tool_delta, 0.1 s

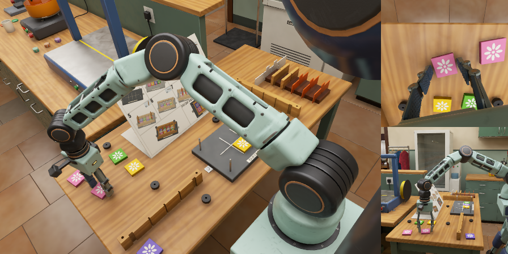R -373 747 508, 0 100 0, -86 0 51, 63. Base. Camera 774, -7 70 71, 100 10 0

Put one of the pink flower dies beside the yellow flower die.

R500500501500500500484 B500500500
